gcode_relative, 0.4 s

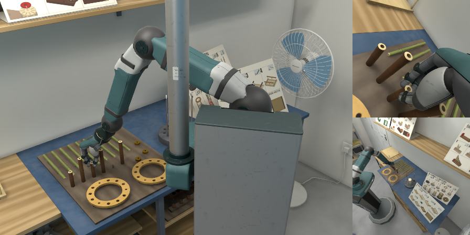R 205 588 927, 0 0 -100, 26 97 0, 6, tips 16 34 125, 24 55 126, 6 54 125. Base. Camera -846 -12 1764, 85 21 -48, 23 -97 -2

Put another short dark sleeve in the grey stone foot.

G91 G1 X0.0 Y0.4 Z37.0 A0.0 B0.0 C0.0 S0.0
